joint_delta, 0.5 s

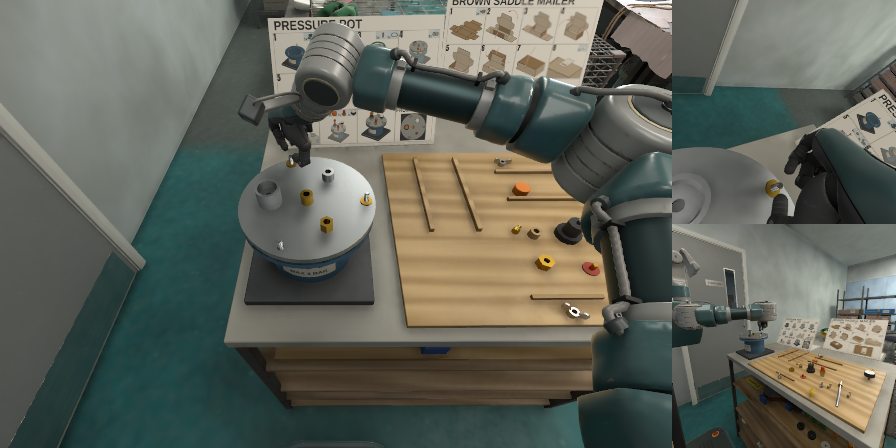R joints 93 25 -87 96 70 -64 39, 578 79 170, 1 0 -100, 80 60 1, 13, tips 17 27 107, 17 66 108, 7 44 74, -10 40 66, -22 39 60. Torso joints 655. Base. Head 0 52. Camera 130 -2 540, 62 0 -79, 0 -100 0

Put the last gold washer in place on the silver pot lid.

R517496515492522481490501t500500500i500500500m500500500r500500500l500500500 B500500500
